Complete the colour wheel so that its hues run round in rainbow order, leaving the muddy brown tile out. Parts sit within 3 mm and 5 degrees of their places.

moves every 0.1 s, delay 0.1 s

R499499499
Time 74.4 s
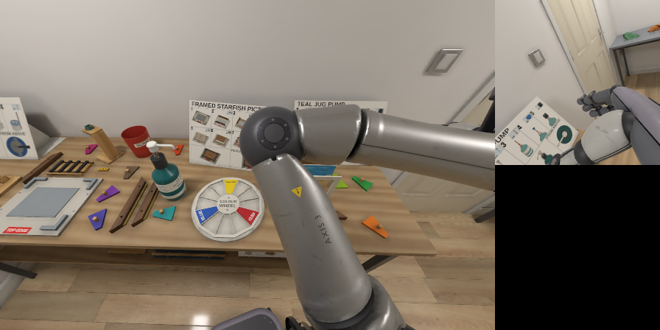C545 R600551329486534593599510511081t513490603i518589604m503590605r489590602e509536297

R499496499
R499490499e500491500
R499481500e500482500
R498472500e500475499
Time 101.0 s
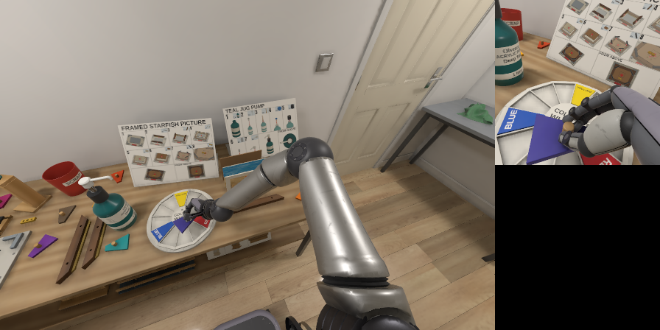C545 R444647328442577473462504592008t513528605i521548606m505549605r492532549e532562314

R480505492499468500500
R488506495499473500500
R494506498499480501500
R498504499499489501500
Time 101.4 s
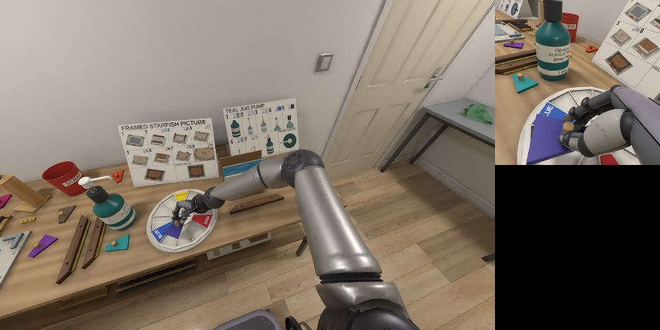C545 R437649324457576452430505571008t512528605i521548606m505549605r492532549e531571315

hold
R499500499500499500500
R499499499
hold
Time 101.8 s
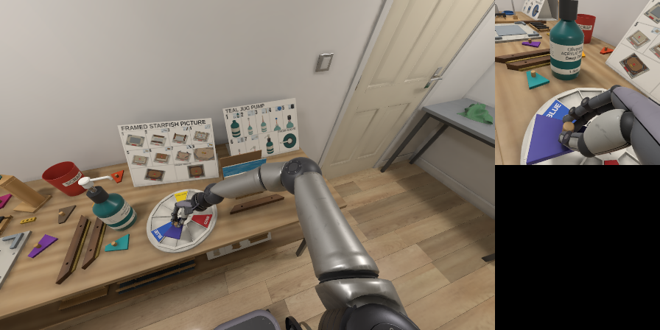C545 R436650324461576447423505564008t512528605i521548606m505549605r492532549e532576316

hold
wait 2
R500499498
hold
hold
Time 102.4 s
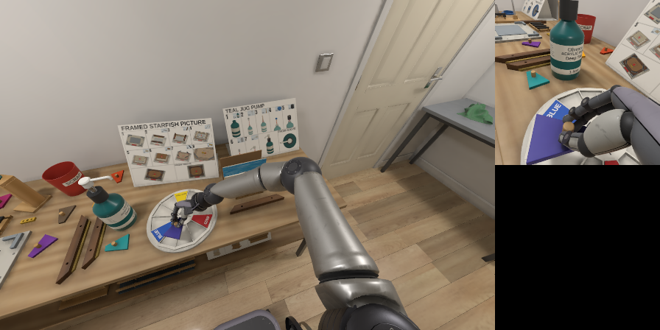C545 R436650324461576448423505564008t512528605i521548606m505549605r492532549e532576316

hold
R491504498
R483508496
R478514494
R479516494
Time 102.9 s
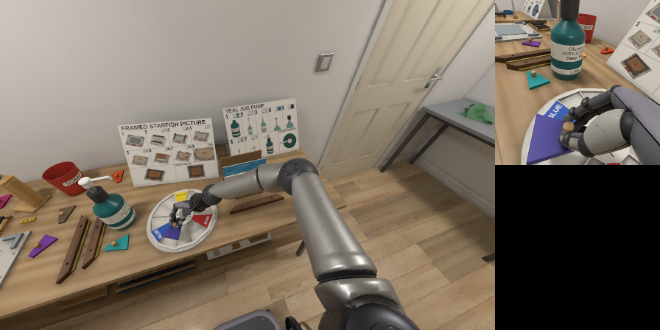C545 R434651323461576447423505564008t512528605i521548606m505549605r492532549e529577315

R485518496
R490517497
R495516498
R497513498
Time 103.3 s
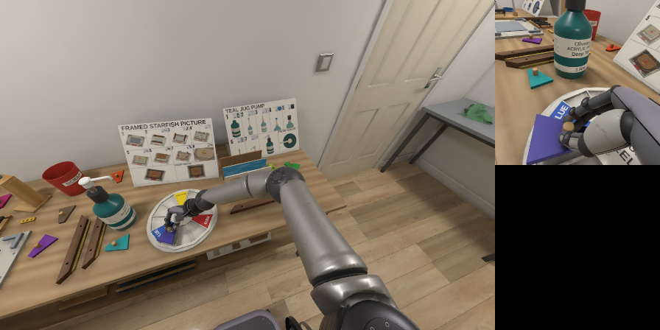C545 R428657322461576447423505564008t512528605i521548606m505549605r492532549e523583314

R499512499
R500510500500500500500
R501508501
R501505502
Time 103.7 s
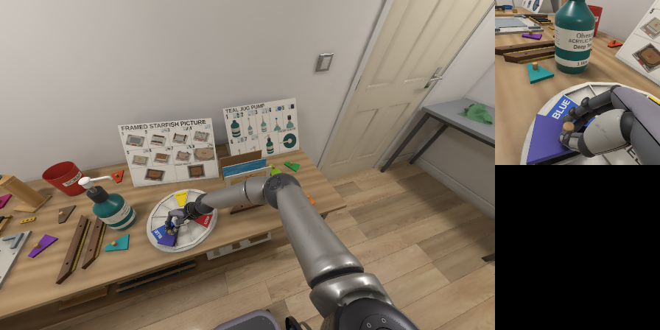C545 R428662322461576447423505564008t512528605i521548606m505549605r492532549e522587313

R501503503
R501501504
R500500504502500499500
R500500502503500499500
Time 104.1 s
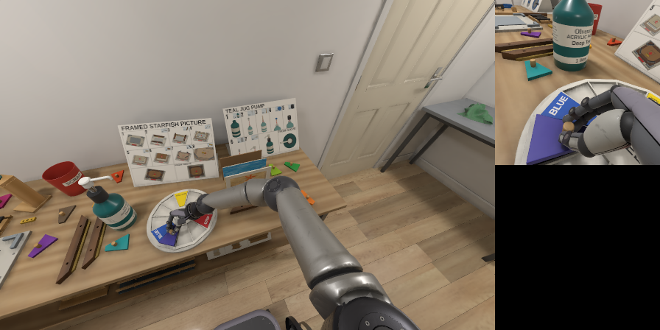C545 R428664323461576447423505564008t512528605i521548606m505549605r492532549e522589313

R499501499505500499500
R500502497507500499500
R500502497507500498500
R500502497506500498500
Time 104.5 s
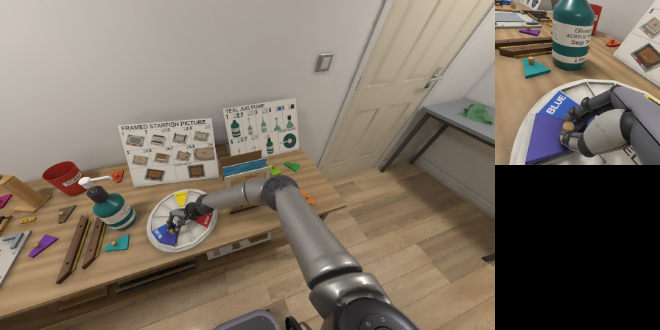C545 R428664324462579451423502564008t513528605i521548606m505549605r492532549e521588313

R500501498504500499500
hold
R500500499
hold
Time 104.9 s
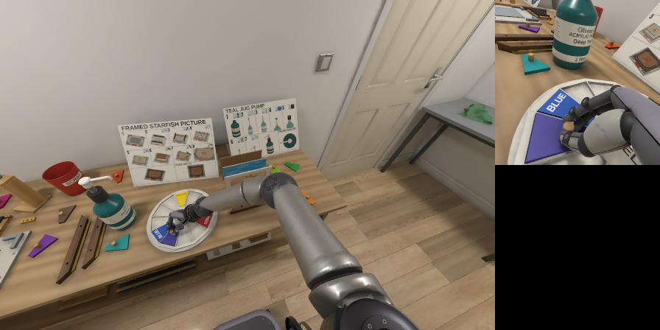C545 R428665323463582456423500564008t513528605i521549606m505549605r492532549e520586313

hold
hold
Rt501506498i499497499m500498499
Rt500502500i500499500m500499500
Rt500499500i500501500m500501500
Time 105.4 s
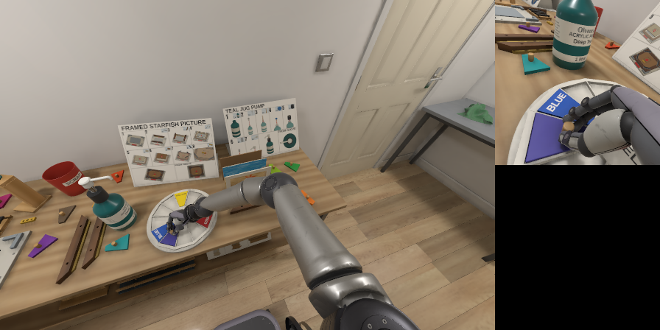C545 R428665323463582456423500564008t513528605i521549606m505549605r492532549e520586313

Rt500498500i500502500m500502500
Rt500497500i500503500m500504500
Rt500496500i500504500m500505500
Rt500495500i499507499m500505500r500501503
